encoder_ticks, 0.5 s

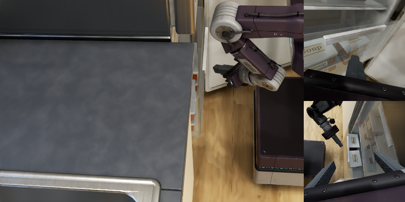R joints 30 2 125 45 64 21, 366 -177 510, 29 56 -78, 90 12 42, 110. L joints -9 88 134 153 95 -21, 371 21 184, 64 -55 -53, -65 -76 0, 0. Torso joints 438. Camera 352 1167 1541, 14 -59 -80, -99 -11 -9
2394,2076,3467,2556,2772,2284,110,1951,3048,3569,3788,3125,1813,0,438

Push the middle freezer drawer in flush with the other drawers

2395,2077,3467,2556,2773,2282,110,1933,3040,3563,3811,3120,1832,0,438
